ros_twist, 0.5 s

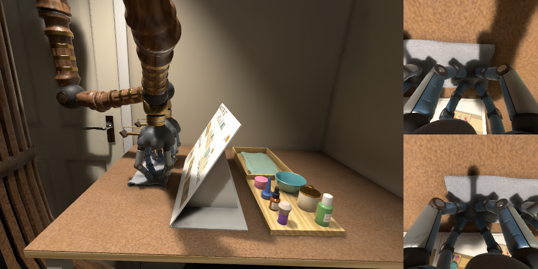R 464 -34 28, 0 1 -100, 81 59 0, 37, tips 0 -29 177, 28 0 177, 0 28 177, -28 0 177. L 489 110 27, 0 0 -100, -59 81 0, 37, tips 0 29 177, 27 0 177, 0 -28 177, -28 0 177. Base. Camera 505 -675 349, 17 95 -27, 99 -17 4

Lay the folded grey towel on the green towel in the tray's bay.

right_twist: {linear: {x: -0.064, y: 0.005, z: 0.079}, angular: {x: -0.04, y: -0.12, z: -0.05}}
right_gripper: {position: 0.043}
right_thumb: {thumb_x: 0.000, thumb_y: -0.009, thumb_z: 0.004}
right_index: {index_x: 0.015, index_y: 0.000, index_z: 0.005}
right_middle: {middle_x: 0.000, middle_y: 0.015, middle_z: 0.006}
right_ring: {ring_x: -0.014, ring_y: 0.000, ring_z: 0.006}
left_twist: {linear: {x: -0.060, y: 0.018, z: 0.078}, angular: {x: -0.02, y: -0.12, z: -0.05}}
left_gripper: {position: 0.044}
left_thumb: {thumb_x: 0.000, thumb_y: 0.014, thumb_z: 0.006}
left_index: {index_x: 0.023, index_y: 0.000, index_z: 0.011}
left_middle: {middle_x: 0.000, middle_y: -0.021, middle_z: 0.010}
left_ring: {ring_x: -0.021, ring_y: 0.000, ring_z: 0.011}
cmd_vel: {linear: {x: 0.000, y: 0.000}, angular: {z: 0.000}}
